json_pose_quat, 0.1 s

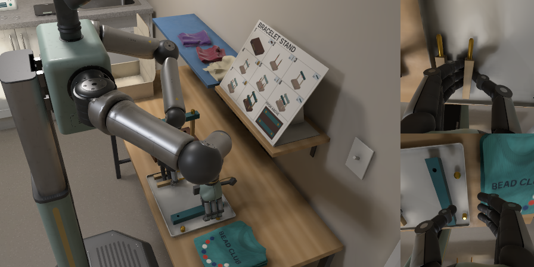R 379 -334 101, 0 0 -100, -1 -100 0, 40, tips 0 -30 145, 23 28 147, 0 28 146, -23 28 147. L 333 -74 21, 0 0 -100, -1 -100 0, 11, tips 0 16 144, 23 -13 146, 0 -13 146, -23 -13 146. Base. Camera -17 -1105 1113, 33 72 -61, 92 -39 3
{"right": {"position": [0.379, -0.334, 0.101], "rotation": [0.002, 1.000, -0.004, 0.001], "gripper": 0.040, "thumb": [0.000, -0.030, 0.145], "index": [0.023, 0.028, 0.147], "middle": [0.000, 0.028, 0.146], "ring": [-0.023, 0.028, 0.147]}, "left": {"position": [0.333, -0.074, 0.021], "rotation": [0.001, 1.000, -0.003, 0.001], "gripper": 0.011, "thumb": [0.000, 0.016, 0.144], "index": [0.023, -0.013, 0.146], "middle": [0.000, -0.013, 0.146], "ring": [-0.023, -0.013, 0.146]}, "base": [0.000, 0.000, 0.000]}

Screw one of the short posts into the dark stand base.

{"right": {"middle": [0.000, 0.028, 0.147]}, "left": {"position": [0.334, -0.075, 0.020], "rotation": [0.002, 1.000, -0.003, 0.001], "gripper": 0.000, "thumb": [0.000, -0.008, 0.132], "index": [0.023, 0.000, 0.142], "middle": [0.000, 0.000, 0.141], "ring": [-0.023, 0.000, 0.142]}}
